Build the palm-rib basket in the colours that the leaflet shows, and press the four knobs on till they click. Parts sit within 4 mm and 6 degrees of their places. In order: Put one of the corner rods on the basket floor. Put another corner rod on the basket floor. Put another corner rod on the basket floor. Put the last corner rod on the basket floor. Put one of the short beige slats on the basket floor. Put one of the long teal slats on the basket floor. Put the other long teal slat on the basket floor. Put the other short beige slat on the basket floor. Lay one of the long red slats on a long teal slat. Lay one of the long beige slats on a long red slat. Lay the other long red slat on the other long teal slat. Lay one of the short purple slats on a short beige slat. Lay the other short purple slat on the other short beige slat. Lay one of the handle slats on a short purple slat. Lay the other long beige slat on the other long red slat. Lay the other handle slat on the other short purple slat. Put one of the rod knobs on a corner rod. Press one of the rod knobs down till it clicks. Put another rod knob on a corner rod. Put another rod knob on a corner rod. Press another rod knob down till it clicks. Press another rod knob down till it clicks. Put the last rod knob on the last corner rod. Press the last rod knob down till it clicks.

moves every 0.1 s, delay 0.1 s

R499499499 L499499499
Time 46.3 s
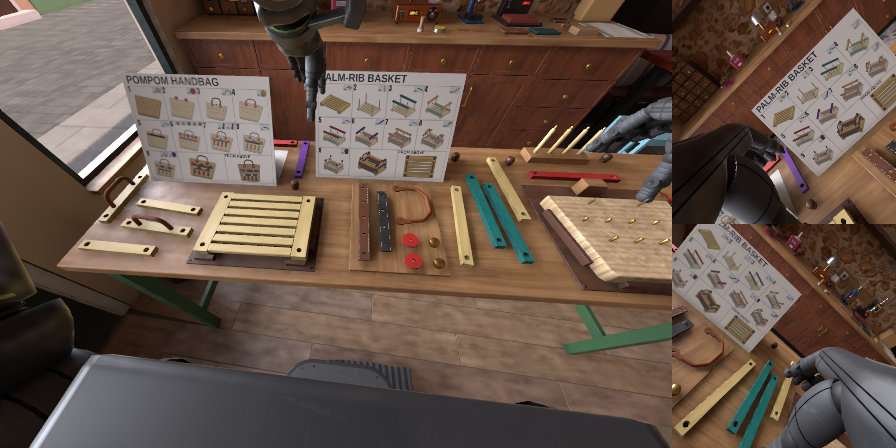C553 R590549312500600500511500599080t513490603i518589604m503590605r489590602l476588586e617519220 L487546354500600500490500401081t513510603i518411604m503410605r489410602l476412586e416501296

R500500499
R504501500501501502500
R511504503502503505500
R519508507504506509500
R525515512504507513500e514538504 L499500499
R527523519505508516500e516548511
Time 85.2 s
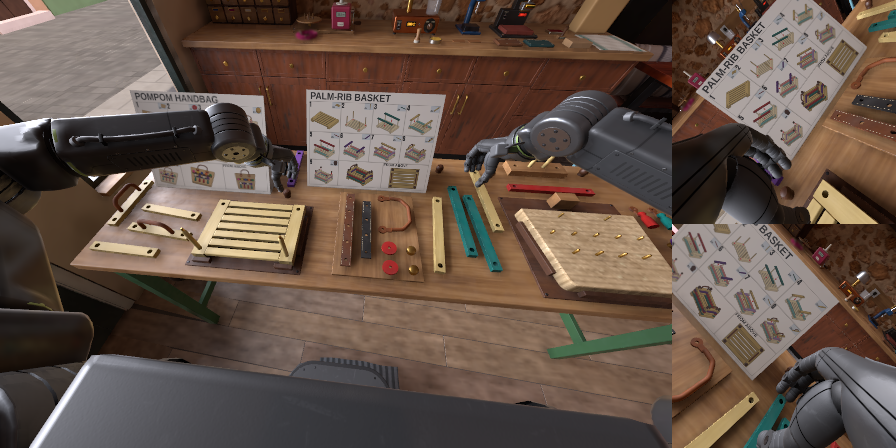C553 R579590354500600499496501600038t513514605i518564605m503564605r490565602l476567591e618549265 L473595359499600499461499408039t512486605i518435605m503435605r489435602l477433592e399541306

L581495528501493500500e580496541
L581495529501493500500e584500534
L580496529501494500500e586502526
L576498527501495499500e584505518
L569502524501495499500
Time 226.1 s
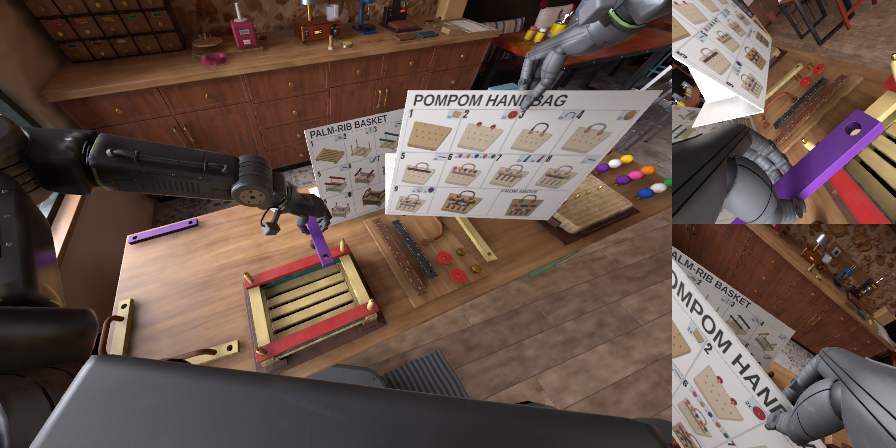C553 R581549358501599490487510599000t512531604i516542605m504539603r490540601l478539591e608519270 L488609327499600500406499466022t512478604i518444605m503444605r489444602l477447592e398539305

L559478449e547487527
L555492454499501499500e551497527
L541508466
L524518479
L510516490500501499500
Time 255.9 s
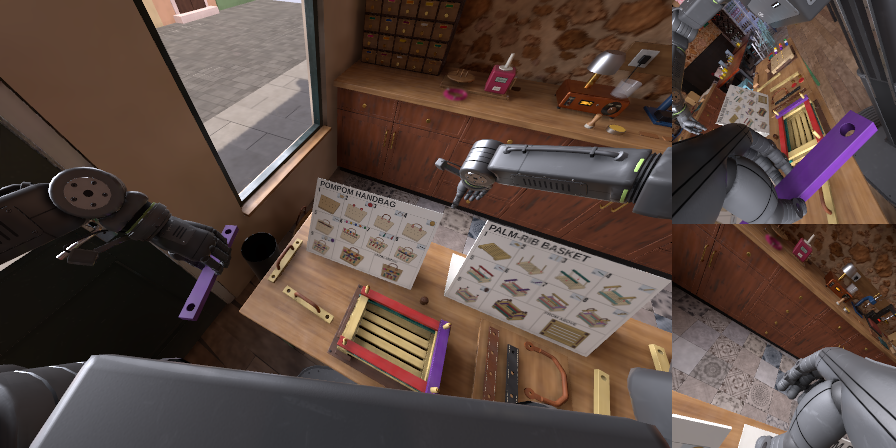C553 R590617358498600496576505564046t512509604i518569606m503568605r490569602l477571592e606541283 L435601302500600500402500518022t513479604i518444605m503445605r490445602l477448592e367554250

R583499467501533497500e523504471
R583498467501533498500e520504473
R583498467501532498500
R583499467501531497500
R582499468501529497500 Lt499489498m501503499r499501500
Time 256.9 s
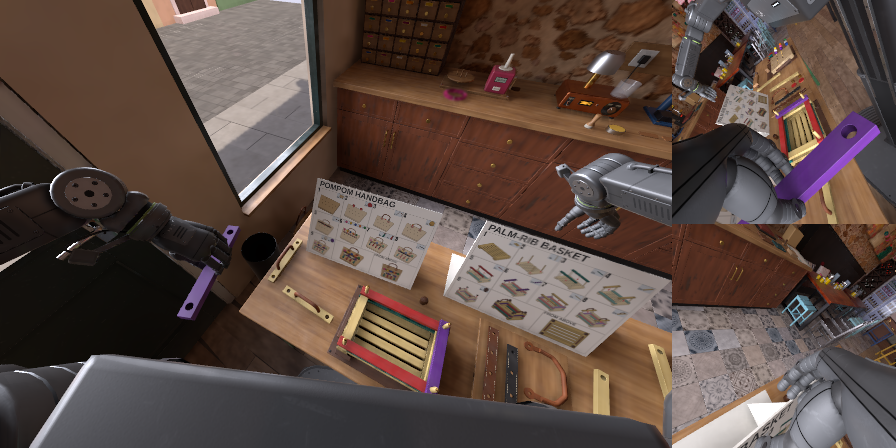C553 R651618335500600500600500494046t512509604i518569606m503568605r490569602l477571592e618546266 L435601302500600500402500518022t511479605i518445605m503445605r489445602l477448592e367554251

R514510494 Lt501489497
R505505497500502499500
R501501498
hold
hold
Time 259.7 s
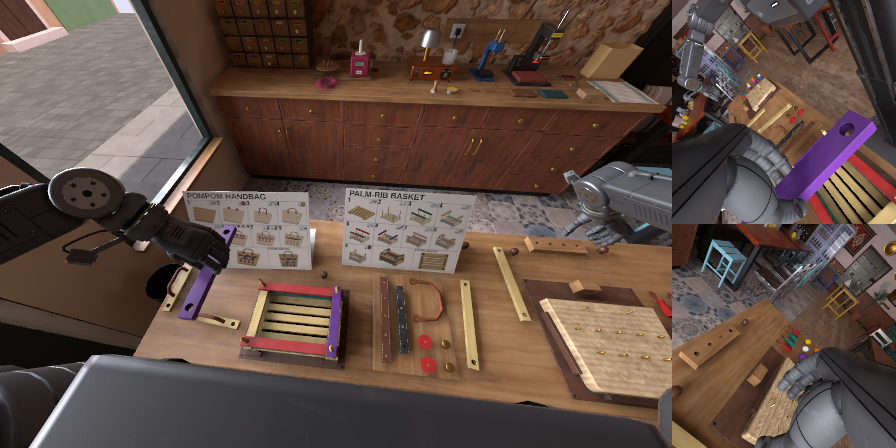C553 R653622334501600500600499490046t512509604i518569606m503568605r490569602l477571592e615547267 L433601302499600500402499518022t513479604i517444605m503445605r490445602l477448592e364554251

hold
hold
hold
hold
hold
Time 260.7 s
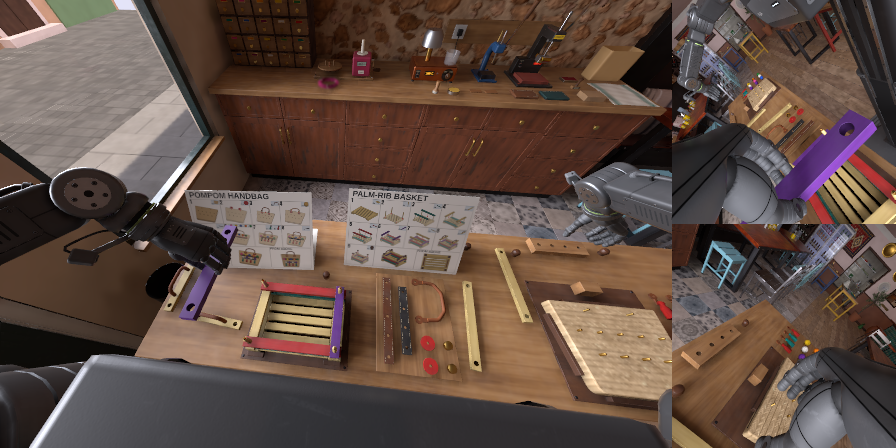C553 R655621334501600500600499490046t512509604i518569606m503568605r490569602l477571592e618548267 L435601302500600500402500518022t513479604i517444605m503445605r490445602l477448592e367554250

R500520499e500522500 L500520499e500522501
R499525499e499526502 L499525499e500525501
R499531499e499530503 L499531499e500527502
R499533499e499531503 L499534499e500529502
R500533499e499532502 L500533499e500530502
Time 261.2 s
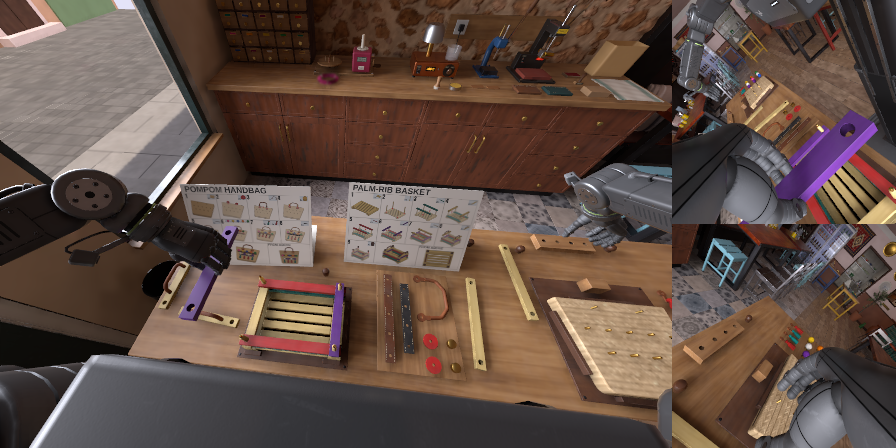C553 R655622334501600500600499490046t512509604i518569606m503568605r490569602l477571592e618549267 L435602302500600500402500518022t512479605i517445605m503445605r490445602l477448592e367555251

R500532499e499532502 L500532499e500531501
R500530498e500531501 L500530499e500530501
R499527499e500529501 L500528499e500529501
R499525499e500527501 L499525499e500527501
R500524499e499525501 L499524499e500525501
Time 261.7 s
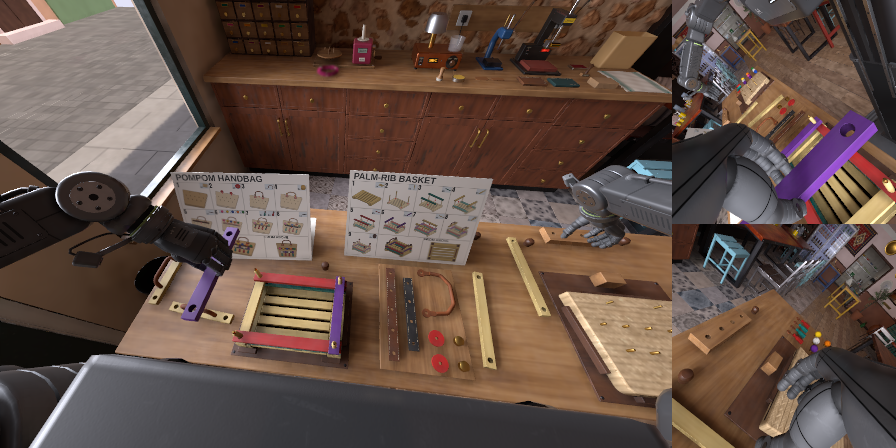C553 R655623334501600500600499490046t512509604i518569606m503568605r490569602l477571592e617548267 L435603302500600500402500518022t512479605i517445605m503445605r490445602l477448592e367554251

R500524499e499525501 L500524499e500524501
R500523499e500525501 L500524499e500524501
R500523499e500524501 L500524498e500524501
R500521498e500523501 L500522498e500523501
R499521499e500522501 L500521499e499523501
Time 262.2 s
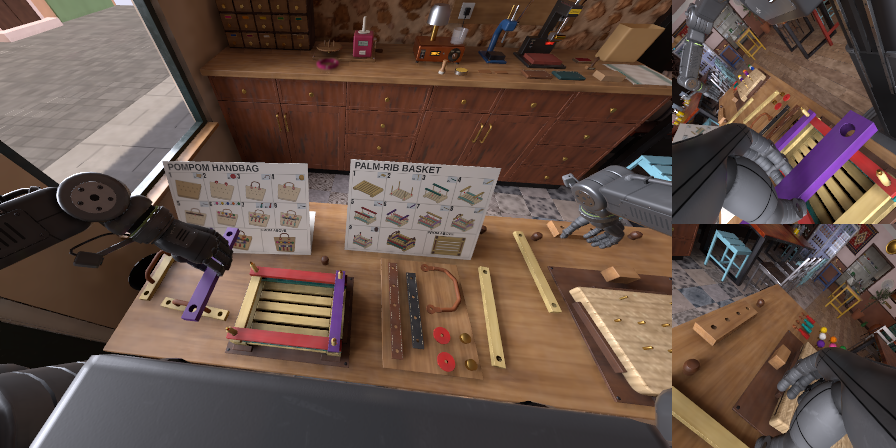C553 R655623334501600500600499490046t512509604i518569606m503568605r490569602l477571592e617550267 L435603302500600500402500518022t512479605i517445605m503445605r490445602l477448592e367555251

R499523499e499524501 L500523499e500523501
R499524499e499525501 L499524499e500524501
R500526499e499526501 L499526499e500525501
R500526499e500527501 L500526499e500526501
R500524499e500526501 L500525499e500526501
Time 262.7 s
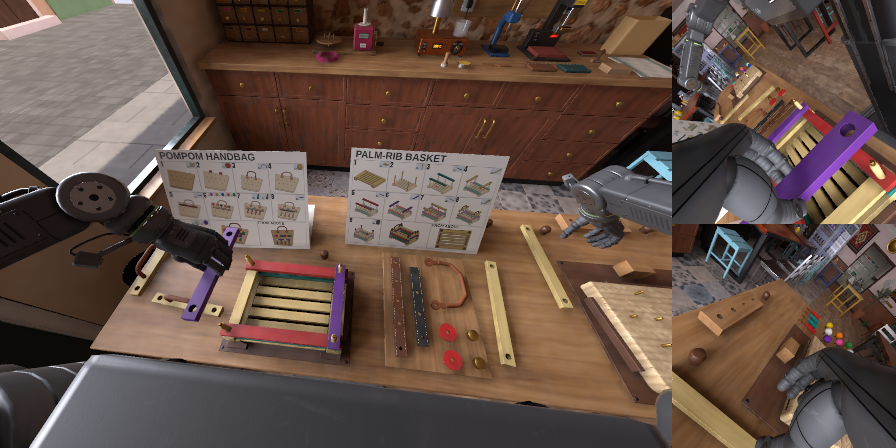C553 R655623334501600500600499490046t512509604i518569606m503568605r490569602l477571592e617550267 L435603302500600500402500518022t512479605i517445605m503445605r490445602l477448592e367555251

R500523499e500525501 L500523499e500524501
R500521499e500522501 L500521499e500522502
R500520499e500521501 L499520499e500521501
R499516499e500519500 L499516499e500520501
R499510499e500515499 L499511499e500517500
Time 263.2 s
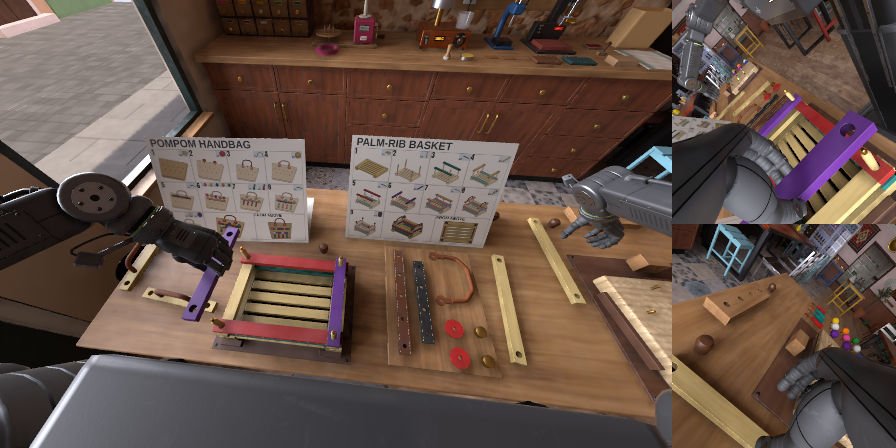C553 R655623334501600500600499490046t512509604i518569606m503568605r490569602l477571592e617550267 L435603302500600500402500518022t512479605i517445605m503445605r490445602l477448592e367555251

L500505499
hold
hold
hold
R503509498t500504501i500497500m500498501r500497500l500497500 L502502498501500500500
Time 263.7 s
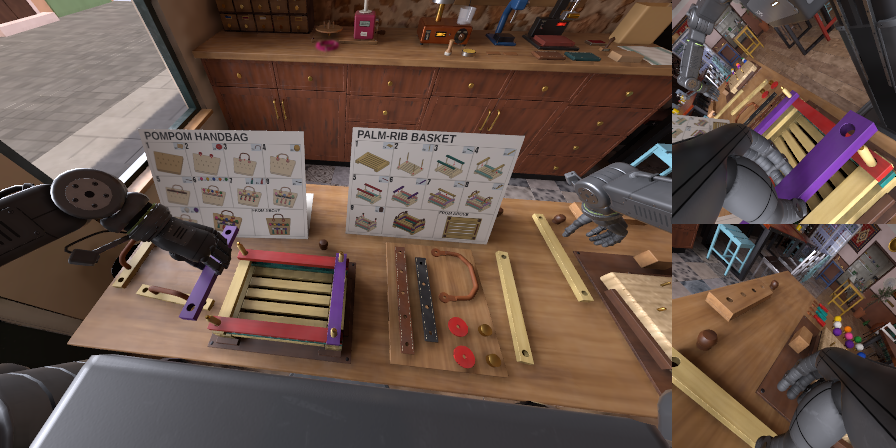C553 R655621334501600500600499490046t512509604i518569606m503568605r490569602l477571592e618548267 L435601302500600500402500518022t512479605i517445605m503445605r490445602l477448592e367554251

R506517497500500501500t500506501i500495500m500495501r500495500l500495500 L504503496502500500500
R507526497t500506500m500495500r500495500l500495500e498517505 L505506496e499500499
R506531497t500502500i500498500m500499500l500496500 L504509496502500500500
R504533497501500501500t500507499i500496499m500498499r500498500l500498500 L503512497
R502533498t500501500i500498500m500499500e495521508 L501513498
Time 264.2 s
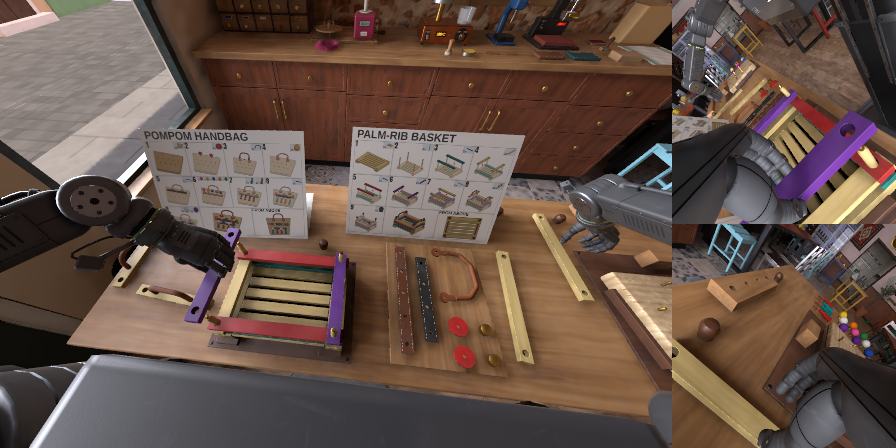C553 R657631333500600500600500490036t513515605i518564605m503564605r490564602l477565592e617553269 L436604301500600502402499518022t512479605i517445605m503445605r490445602l477448592e367554250

R500528498t500505499i500496499m500497499e496520507 L500514499
R500522499t500498500i500501500m500499500 L499514499
R500515499i500501500 L499513499
R500510499 L500512499
L500508499
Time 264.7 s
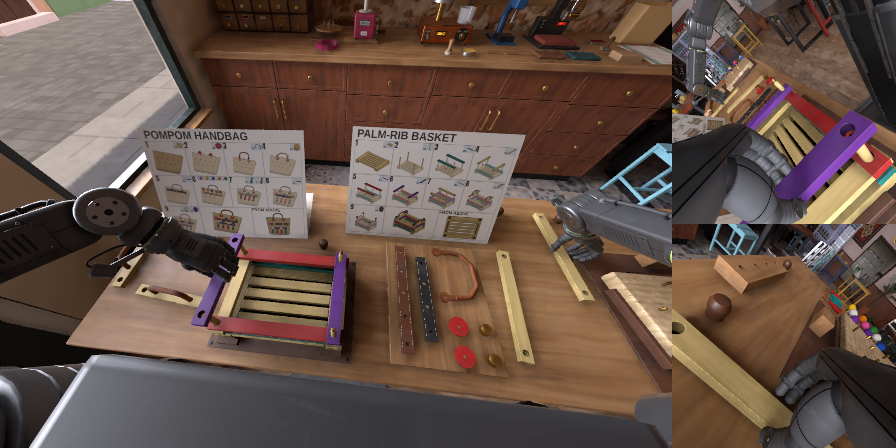C553 R657640333500600500600500490033t513517604i518562605m503562605r490563602l477565592e615559271 L436609301500600503402499518022t512479605i517445605m503445605r490445602l477448592e367554251

hold
hold
hold
hold
Rt500505500i500495500m500495500r500495500l500495500 L500508500
Rt500508500i500492500m500493500r500494500l500494500 L500516500501499499500
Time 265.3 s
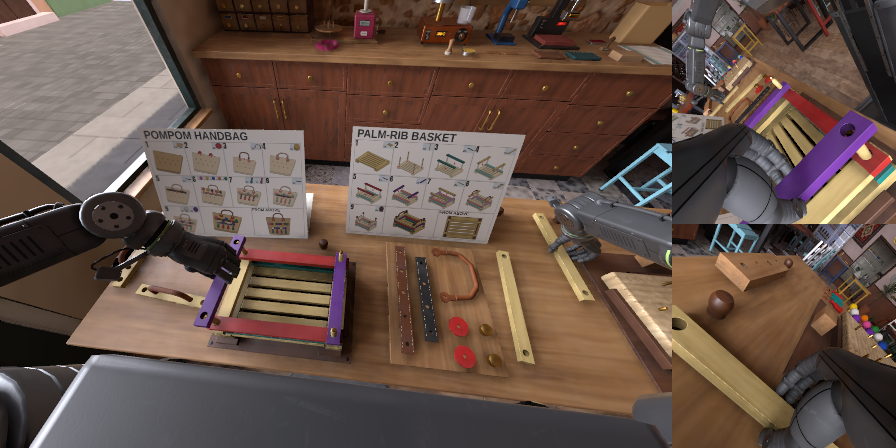C553 R657640333500600500600500490033t512516604i518562605m503562605r490563602l477565592e615559271 L437610301500600503402499518022t512479605i517445605m503445605r490445602l477448592e367554251

Rt500505500i500498500m500499500 L500523500
Rt501509498i500496499m500498499r500495500l500495500 L499525500
Rt501512497i500495498m500498499r500496500l500496500 L499521499500500500500
Rt501511497r500498499 L500515500
Ri500494499r500497499l500498500 L500508499
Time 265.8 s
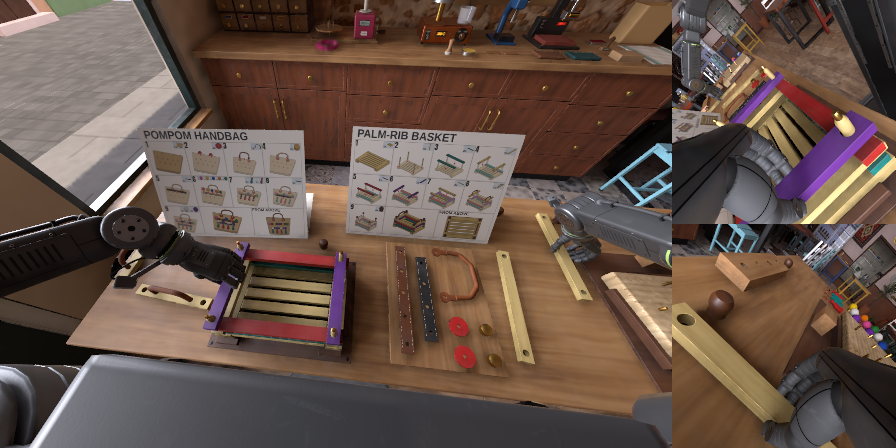C553 R657641333500600500600500490022t513523604i518558605m503558605r489556603l477556592e615559271 L437619301501600503401500517022t512479605i517445605m503445605r490445602l477448592e367554254

hold
Rr500498500
hold
Rt500509498
hold
R499494499 Lt500494499i500503499m500501500
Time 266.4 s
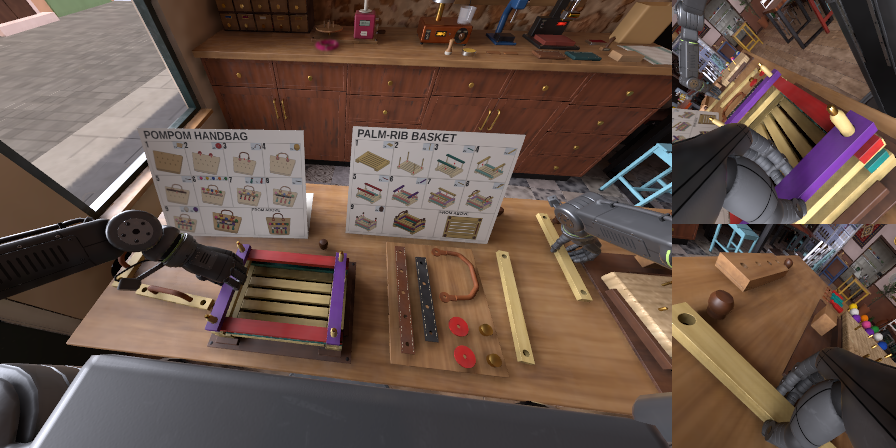C553 R657640333500600500600500490022t513523604i518558605m503558605r489557603l477555592e615559271 L437620301500600503401500517022t512479605i517445605m503445605r490445602l477448592e367554254

R499483499 L500499500t501500500i500501500m500501500r500501500
R499467499500498500500 L500498500t500501500i500499500m500499500r500499500l500499500
R499451499500495500500t499510498r501497499 Lt500502500i500498500m500498500r500498500l500498500
R500436499500492500500 L499492499t500502500i500497500m500497500r500497500l500497500
R500424499500489500500e512471472 L499482498t500503500i500497500m500497500r500496500l500496500
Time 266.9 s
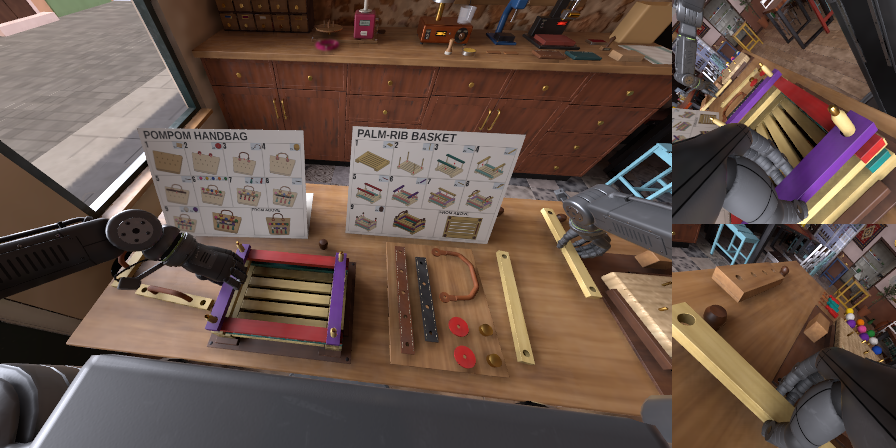C553 R657630333500600500600500493022t513523604i518557605m503558605r490556602l477555592e619553265 L437620301500600503401500517026t513481605i517443605m503443605r490444602l477446592e367554254

R500416499500486500500 L491470501500494500500t500506500i500493500m500493500r500492500l500489500
R500412499500484500500 L476463507500485500500t500504500
R498411499499483500500 L457464515500474500500m500495500l500491500e500508458
R496411499499482500500e503477480 L441472521499465499500r500498500
R487413501499481500500e500470485 L433481528499459499500
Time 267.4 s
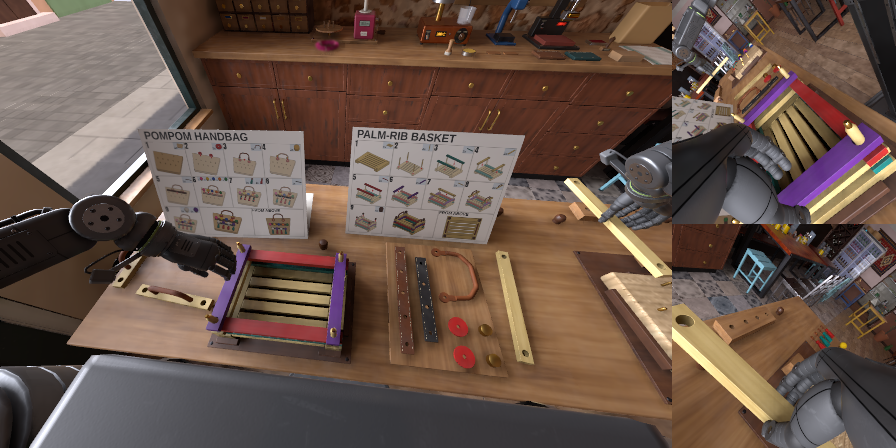C553 R657600333500600501599500511022t513523604i518557605m503558605r490556602l477555592e622546255 L431610304500600503400500504037t512486605i517436605m503436605r490436602l477435592e367554245

R475418503500480500500e496459487 L434488535499456499500
R457431505500479500500e494457489 L442491545499454500500
R440450507500479500500e492460491 L452492555499454500500
R426471509500479500500e493471496 L461493564499455500500
R418491510499478500500e494481501 L469495570500458500500
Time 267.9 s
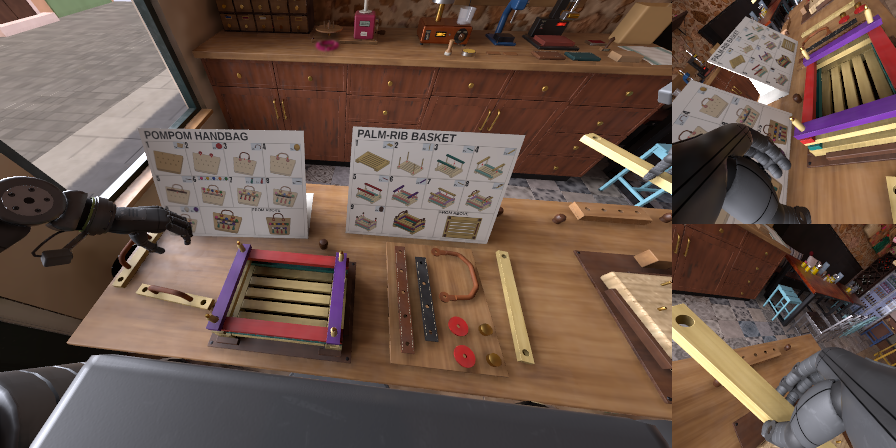C553 R643568336501600501591499541022t513523604i518557605m503558605r490556602l477555592e620529249 L405603322500600500419500442038t512486605i517435605m503435605r490436602l477433592e367556240

R415505511499478501500e494487507 L478500564500464500500
R414512511499477501500e492488513 L485508549501473501500
R413515511500477501500e490487518 L492512530501483501500
R413515511500477501500e487485523 L495509514
R412516510500477502500e484485529
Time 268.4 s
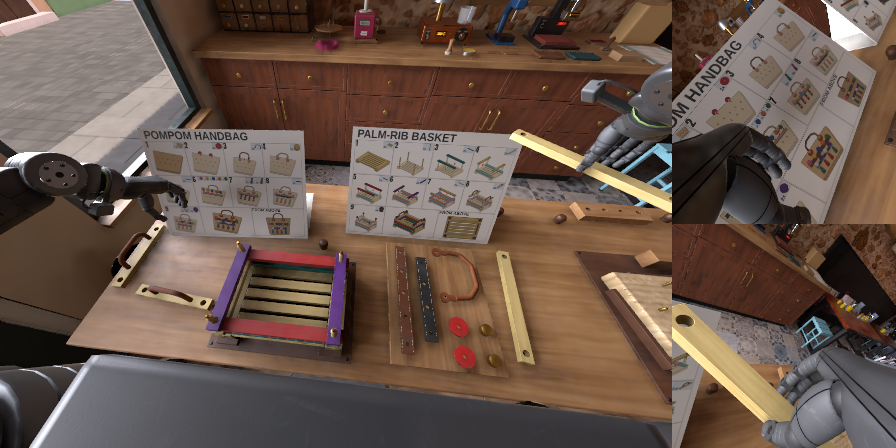C553 R608570341502600500574499567022t513523604i518557605m503558605r490556602l477555592e617523254 L398605343500600499449499414038t512486605i517435605m503435605r490436602l477433592e367553252

R412517511499477502500e480484534 L499501501
R412517511500477502500e476484538
R413517512500478501500e471484541
R413517511500479501500e467487544
R413518511500479501500e462489546
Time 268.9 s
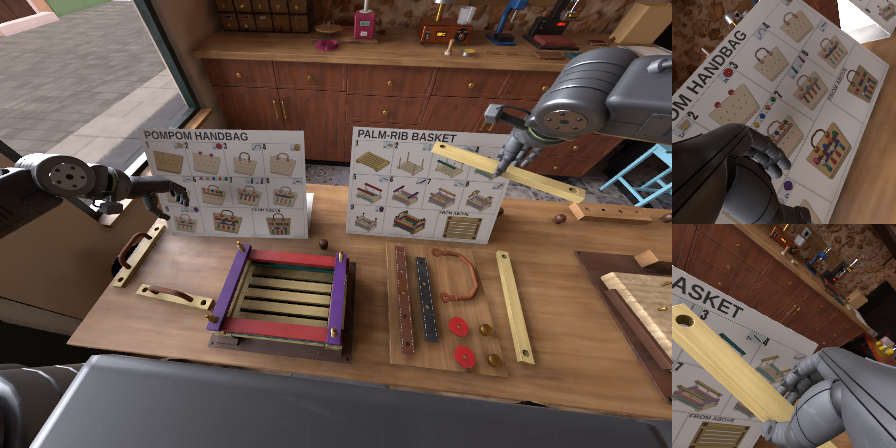C553 R574576346501600500550499587022t513523604i518557605m503558605r490556602l477555592e607516269 L397606344500600500451500413038t512486605i517435605m503435605r490436602l477433592e367553253

R412517511500479502500e458492547
R412517511500480502500e454495546
R412517511500481502500e450499546
R412518511500482502500e446503544
R414518510500484502500e444507541
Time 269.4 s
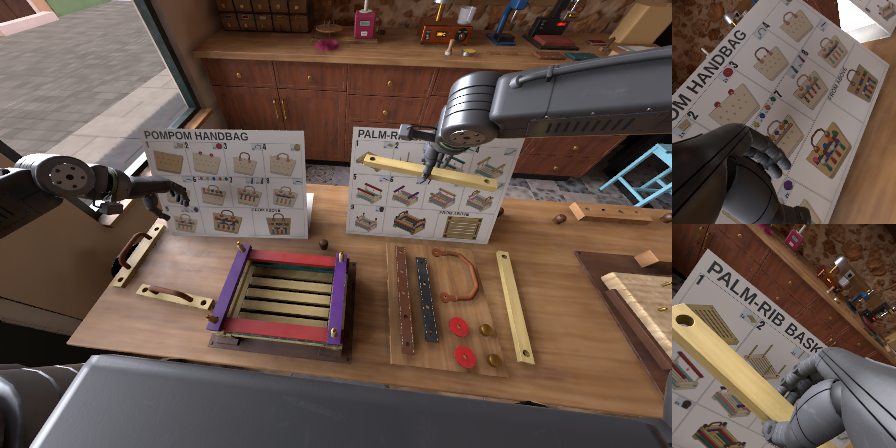C553 R539583351501600500524500597022t513523604i518557605m503558605r490556602l477555592e589514287 L397606344500600500451500413038t512486605i517435605m503435605r490436602l477433592e368553252

R419520509500486502500e444512538
R433522507500488501500e452515531
R452524504501491501500e464516524
R471521502501494501500e478514515
R486514500e489510509
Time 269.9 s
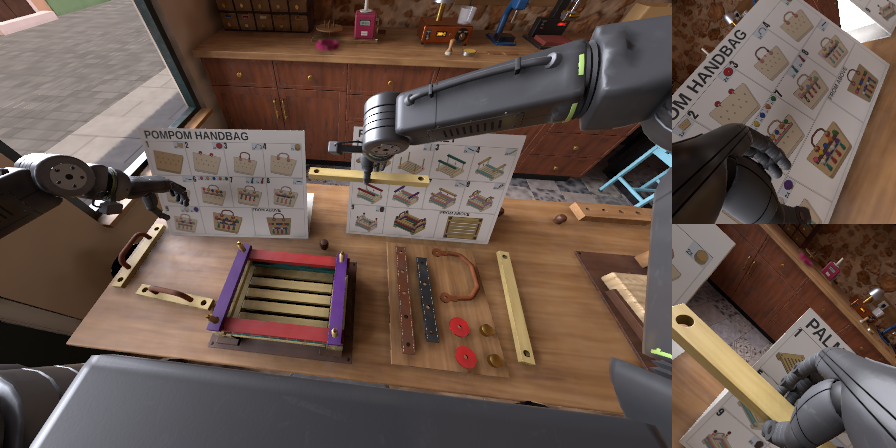C553 R512591355501600500507500600022t513523604i518557605m503558605r490556602l477555592e571518299 L398606344500600500451500413038t512486605i517435605m503435605r490436602l477433592e368553252

Re495506504
hold
hold
R500499499500500501500
hold
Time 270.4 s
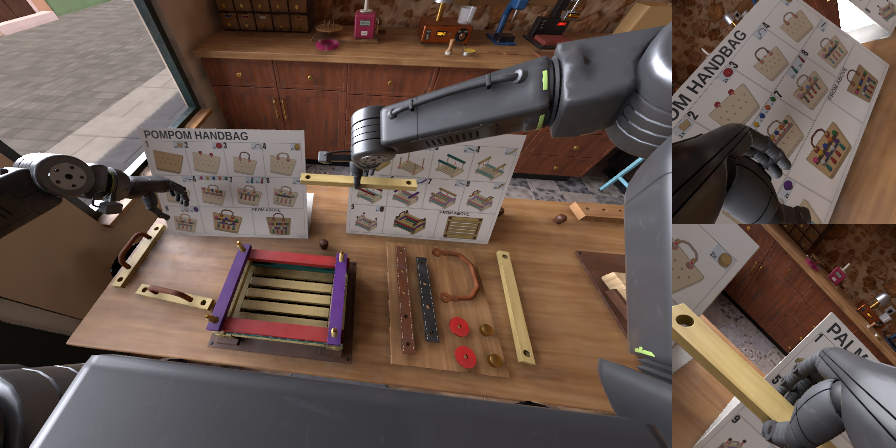C553 R509593355500600500506500600022t513523604i518557605m503558605r490556602l477555592e570519300 L398606344500600500451500413038t512486605i517435605m503435605r490436602l477433592e368553252

hold
L502499499
L503499499
hold
hold
hold
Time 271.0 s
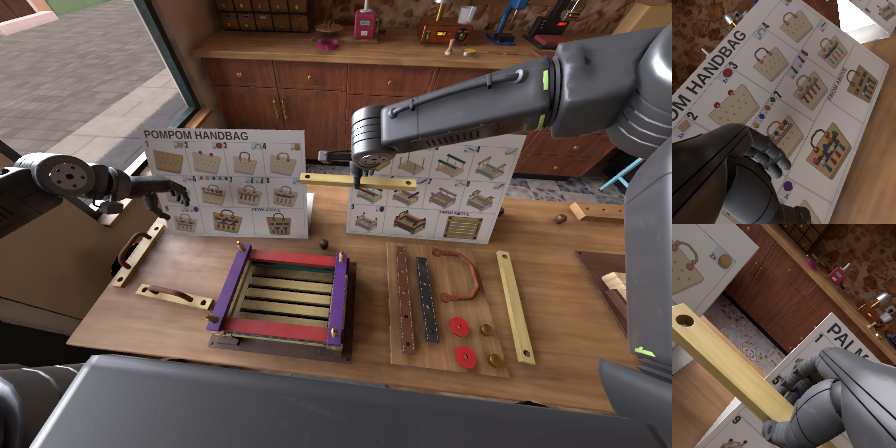C553 R509593355500600500506500600022t513523604i518557605m503558605r490556602l477555592e570519300 L398606344500600500451500413038t512486605i517435605m503435605r490436602l477433592e368553252

hold
B495505500
B485513500
B474523500
L496498495 B465531500
B459537500
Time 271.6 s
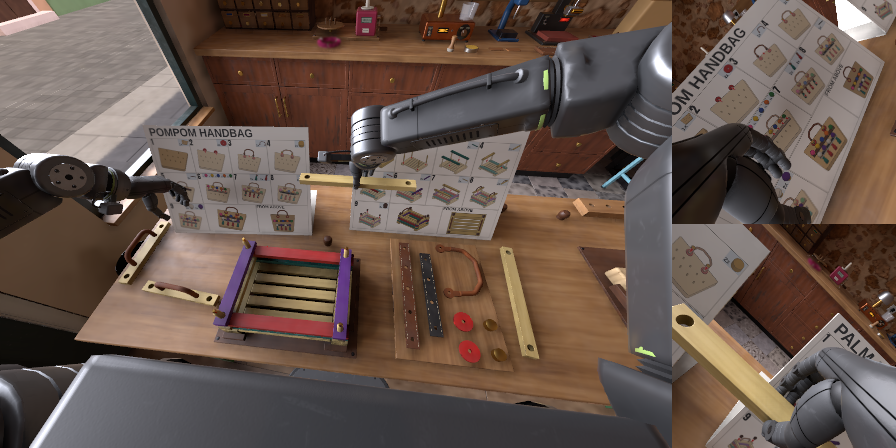C553 R508594354499600500506500600022t513523604i518557605m503558605r490556602l477555592e567519296 L397605343499600500451499413038t512486605i517435605m503435605r490436602l477433592e364553248

B455540500
B453542500
B455541500
R502500499 B459537500
B466530500
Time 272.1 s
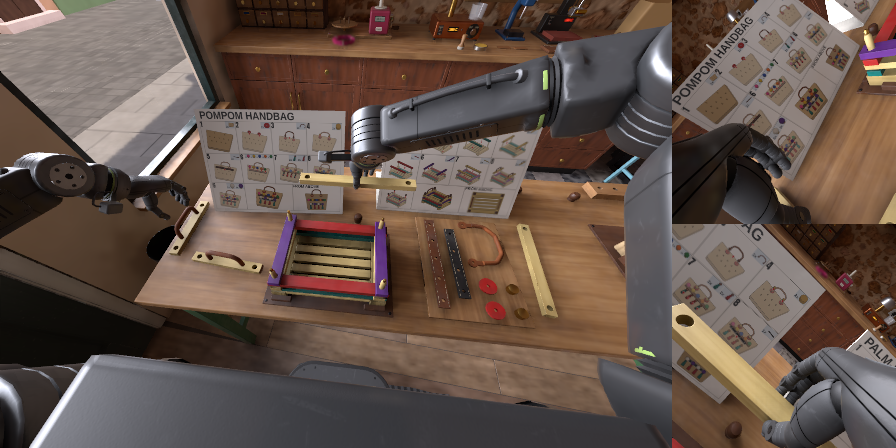C553 R509593356500600500506500600022t513523604i518557605m503558605r490556602l477555592e569519298 L398606344500600500451500413038t512486605i517435605m503435605r490436602l477433592e366553251

Rt498510497r499498499 B474523500
B485514500
hold
hold
hold
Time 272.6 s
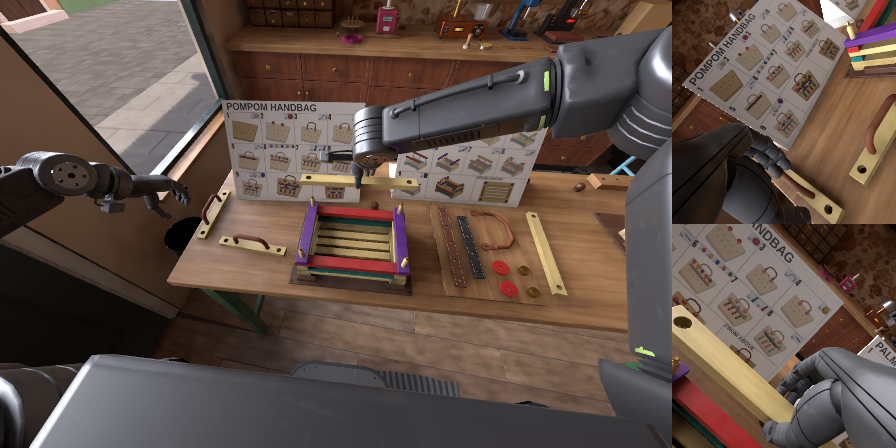C553 R510593356500600500506500600022t512523604i518557605m503558605r489557602l477555592e572519301 L399606344500600500451500413038t512486605i517435605m503435605r490436602l477433592e369553254

hold
hold
hold
hold
hold
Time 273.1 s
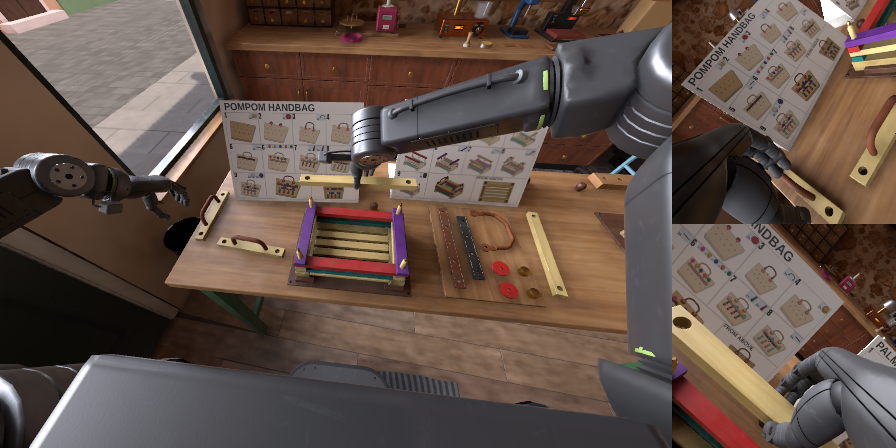C553 R509593355500600500506500600022t512523604i518557605m503558605r489557602l477555592e571519300 L398606344500600500451500413038t512486605i517435605m503435605r490436602l477433592e368553253

Rt501510497r501498500
hold
hold
R500507499 L500504506500488500500
R501515500 L501508514500475500500
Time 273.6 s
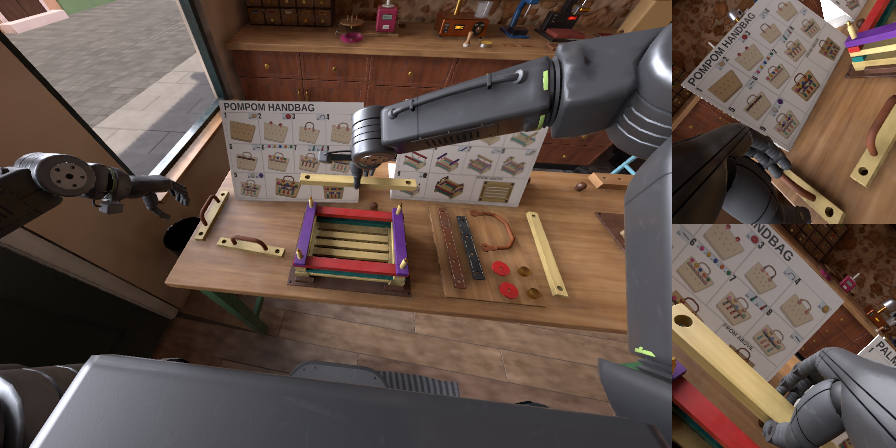C553 R509594355500600500506500600022t512523604i518557605m503558605r490557603l477555592e570519300 L398606344500600500451500413038t512486605i517435605m503435605r490436602l477433592e368553252

R501520500 L501511520500463500500
R501520500500499500500 L501511521501458500500
R501513499 L501511520501455500500
L501510518501454501500
L501509517501454501500
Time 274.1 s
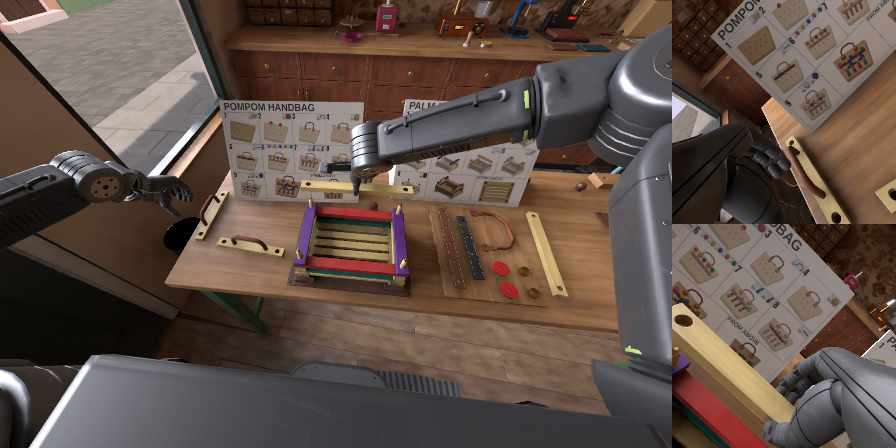C553 R509601356500600500505500600022t513523604i518557605m503558605r490557603l477555592e570523302 L398611351500600499501499400038t512486605i517435605m503435605r490436602l477433592e369553261

R501500499 L501509517501454501500
L501509518502454501500
L501509518501454501500e518498548
L501509518501454501500e522498550
L501509518501454501500e526496551
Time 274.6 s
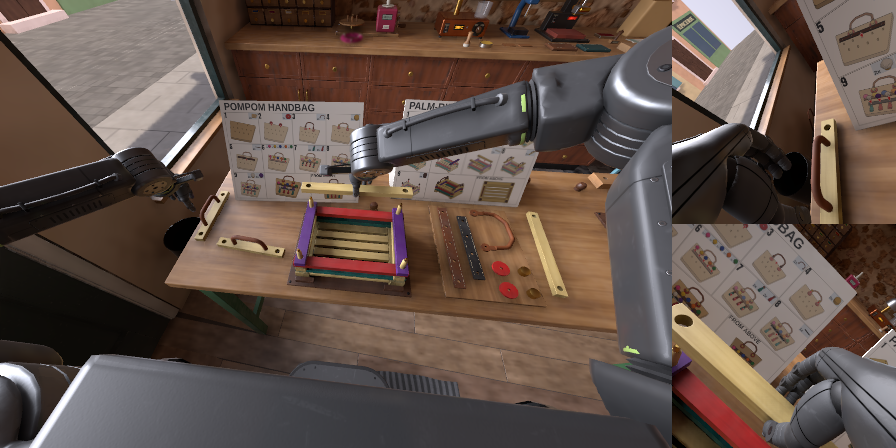C553 R509601356500600500505500600022t513523604i518557605m503558605r490557603l477555592e570523302 L398615359501600499561499421038t512486605i517435605m503435605r490436602l477433592e375552278

Re499500500 L501511518500454501500e533490554
L501511519500455501500e541481557
L500511520500457502500e546476555
L499508520500461502500e547481549
L499504514501473502500e535489534
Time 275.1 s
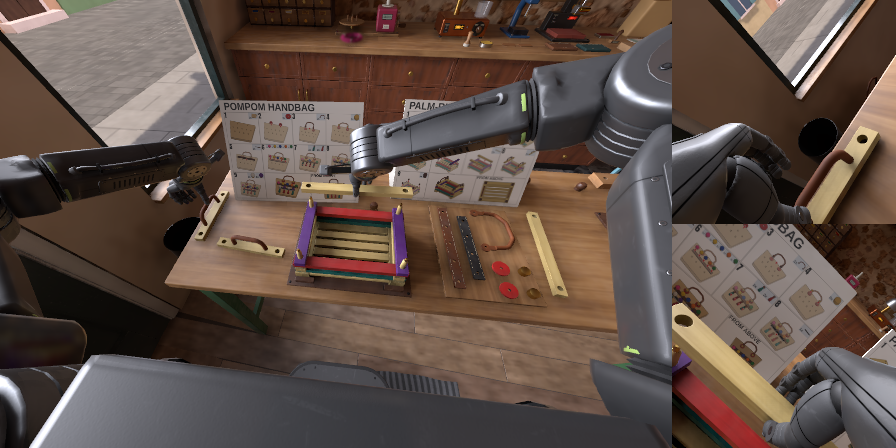C553 R509601356500600500505500600022t513523604i518557605m503558605r490557603l477555592e569523302 L398621367501600499596498471038t512486605i517435605m503435605r490436602l477433592e390546299

hold
hold
L500499499
hold
hold
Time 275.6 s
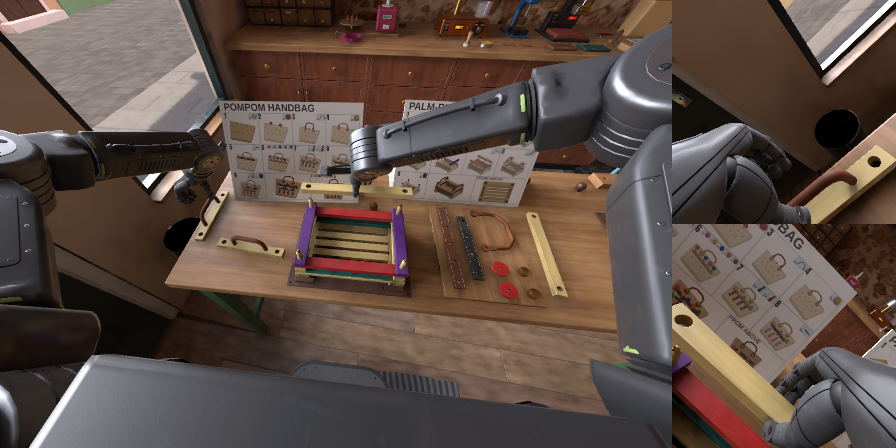C553 R509601355500600500505500600022t513523604i518557605m503558605r490557603l477555592e569523302 L397622369500600500599500489038t512486605i517435605m503435605r490436602l477433592e395545303

hold
hold
R502499499
hold
hold
hold
